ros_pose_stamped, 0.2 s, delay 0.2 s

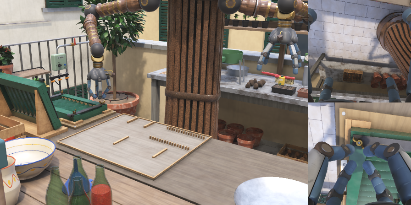R 334 -471 118, 0 0 -100, 61 -79 0, 31, tips 0 -27 181, 23 0 179, 0 23 179, -22 0 179. L 396 551 403, 0 0 -100, 63 -77 0, 195, tips 0 110 179, 110 0 179, 0 -110 179, -110 0 179. Base. Camera 2086 580 728, -89 -35 -31, -37 93 1
right_pose: {position: {x: 0.3345, y: -0.4707, z: 0.1178}, orientation: {x: 0.946, y: 0.324, z: 0.000, w: 0.001}}
right_gripper: {position: 0.0309}
right_thumb: {thumb_x: 0.0000, thumb_y: -0.0274, thumb_z: 0.1810}
right_index: {index_x: 0.0235, index_y: -0.0001, index_z: 0.1790}
right_middle: {middle_x: -0.0002, middle_y: 0.0231, middle_z: 0.1788}
right_ring: {ring_x: -0.0225, ring_y: -0.0001, ring_z: 0.1786}
left_pose: {position: {x: 0.3962, y: 0.5507, z: 0.4031}, orientation: {x: -0.942, y: -0.337, z: 0.002, w: 0.001}}
left_gripper: {position: 0.1954}
left_thumb: {thumb_x: 0.0000, thumb_y: 0.1097, thumb_z: 0.1788}
left_index: {index_x: 0.1098, index_y: 0.0000, index_z: 0.1788}
left_middle: {middle_x: 0.0000, middle_y: -0.1097, middle_z: 0.1788}
left_ring: {ring_x: -0.1098, ring_y: 0.0000, ring_z: 0.1788}
base: {forward: 0.0000, left: 0.0000, turn_left: 0.000}

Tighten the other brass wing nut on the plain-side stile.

right_pose: {position: {x: 0.3330, y: -0.4814, z: 0.1173}, orientation: {x: 0.946, y: 0.324, z: 0.001, w: -0.001}}
right_gripper: {position: 0.0264}
right_thumb: {thumb_x: 0.0000, thumb_y: -0.0230, thumb_z: 0.1785}
right_index: {index_x: 0.0233, index_y: -0.0001, index_z: 0.1788}
right_middle: {middle_x: 0.0001, middle_y: 0.0237, middle_z: 0.1792}
right_ring: {ring_x: -0.0229, ring_y: -0.0001, ring_z: 0.1786}
left_pose: {position: {x: 0.3952, y: 0.5486, z: 0.4044}, orientation: {x: -0.942, y: -0.337, z: 0.001, w: 0.001}}
base: {forward: -0.0004, left: -0.0003, turn_left: -0.001}
